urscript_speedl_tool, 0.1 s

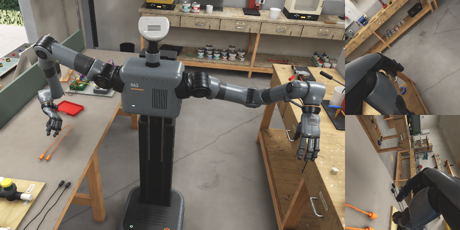R -596 946 1172, -17 72 -68, 88 -21 -44, 10, tips 17 28 124, 25 65 125, 6 44 75, -13 40 66. L 528 699 837, 0 100 0, 13 0 99, 96, tips 17 13 122, 29 -106 123, 6 -107 125, -18 -107 121. Base. Camera 1057, 3 56 83, 100 -5 0

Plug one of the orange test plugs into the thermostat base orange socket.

speedl(in_tool([0.000, 0.000, 0.000, 0.00, 0.00, 0.00]), a=5) # right
rq_move(229) # right
set_thumb([0.000, 0.000, 0.000]) # right
set_index([0.000, 0.000, 0.000]) # right
set_middle([0.000, 0.000, 0.000]) # right
set_ring([0.000, 0.000, 0.000]) # right
speedl(in_tool([0.000, 0.000, 0.000, 0.00, 0.00, 0.00]), a=5) # left
rq_move(0) # left
set_thumb([0.000, 0.000, 0.000]) # left
set_index([0.000, 0.000, 0.000]) # left
set_middle([0.000, 0.000, 0.000]) # left
set_ring([0.000, 0.000, 0.000]) # left
set_base([0.170, 0.000, 0.00])
